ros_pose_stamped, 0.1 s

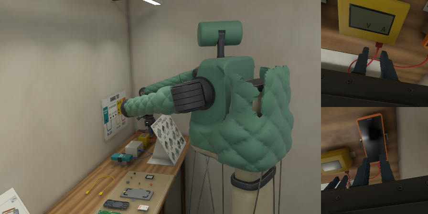R 995 -381 180, 2 -2 -100, 48 -88 2, 21. L 844 -295 89, -10 -5 -99, 44 -90 1, 25. Base. Camera -624 1185 791, 66 -72 -23, -74 -67 -3
right_pose: {position: {x: 0.9950, y: -0.3806, z: 0.1797}, orientation: {x: 0.969, y: 0.245, z: 0.009, w: 0.010}}
right_gripper: {position: 0.0211}
left_pose: {position: {x: 0.8441, y: -0.2948, z: 0.0889}, orientation: {x: 0.973, y: 0.226, z: -0.053, w: 0.015}}
left_gripper: {position: 0.0247}
base: {forward: 0.0000, left: 0.0000, turn_left: 0.000}

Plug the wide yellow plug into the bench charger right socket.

right_pose: {position: {x: 0.9818, y: -0.3630, z: 0.1952}, orientation: {x: 0.959, y: 0.279, z: 0.035, w: 0.032}}
left_pose: {position: {x: 0.8330, y: -0.2697, z: 0.1126}, orientation: {x: 0.965, y: 0.254, z: -0.044, w: 0.038}}
base: {forward: 0.0001, left: 0.0000, turn_left: 0.000}
